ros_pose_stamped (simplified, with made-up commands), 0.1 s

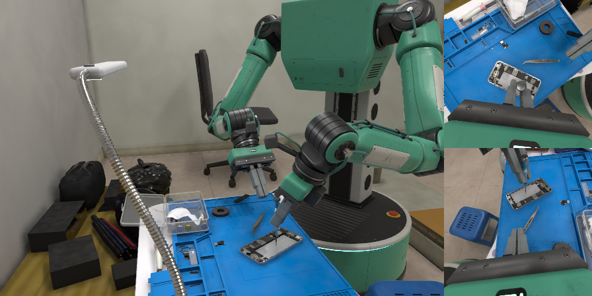R 575 93 61, 29 60 -75, 90 -43 0, 1. L 668 209 69, 10 -45 -89, -98 -19 -2, 9. Camera 1198 578 410, -68 -68 -28, -70 71 -3
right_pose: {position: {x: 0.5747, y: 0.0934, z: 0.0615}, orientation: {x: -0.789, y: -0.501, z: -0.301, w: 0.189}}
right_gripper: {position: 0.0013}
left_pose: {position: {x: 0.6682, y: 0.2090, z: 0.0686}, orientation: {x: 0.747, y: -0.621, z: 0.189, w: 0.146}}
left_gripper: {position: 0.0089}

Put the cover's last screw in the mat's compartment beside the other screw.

right_pose: {position: {x: 0.5260, y: 0.0676, z: 0.0575}, orientation: {x: -0.814, y: -0.449, z: -0.323, w: 0.180}}
right_gripper: {position: 0.0032}
left_pose: {position: {x: 0.6674, y: 0.2084, z: 0.0637}, orientation: {x: 0.748, y: -0.621, z: 0.185, w: 0.147}}
left_gripper: {position: 0.0005}
